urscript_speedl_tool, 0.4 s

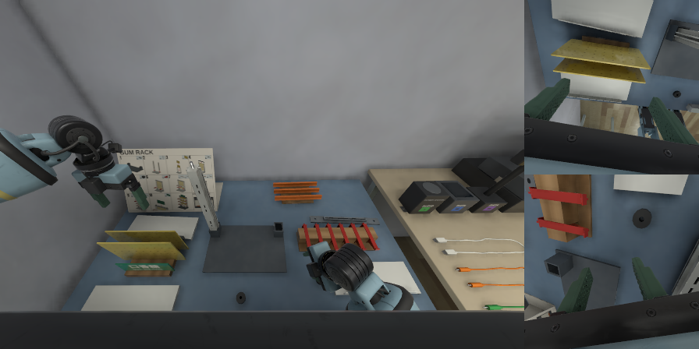R 157 592 206, -13 93 33, 31 36 -88, 56. L -389 399 302, 2 99 -12, 100 -2 -8, 110. Base. Head 0 43. Camera 708, 0 69 73, 100 0 0

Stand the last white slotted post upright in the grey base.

speedl(in_tool([-0.036, 0.120, -0.025, -0.16, -0.49, 0.40]), a=5) # right
rq_move(126) # right
speedl(in_tool([0.000, 0.000, 0.000, 0.00, 0.00, 0.00]), a=5) # left
rq_move(0) # left
set_base([0.000, 0.000, 0.000])
set_head([0.00, 0.00])
